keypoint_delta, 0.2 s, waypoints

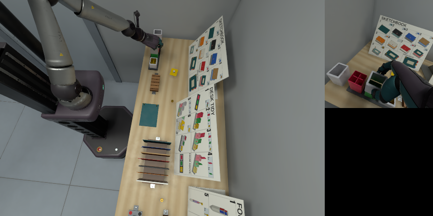R -42 749 725, 5 93 37, 99 0 -11, 44, tips 15 19 124, 23 78 126, 6 78 125, -10 43 56, -22 42 51. Base. Camera 881, 1 93 36, 100 -1 0

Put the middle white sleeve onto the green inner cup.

R500518499514499498485500501t501519496i499490498m500491498r500500500l500500500 B500500500
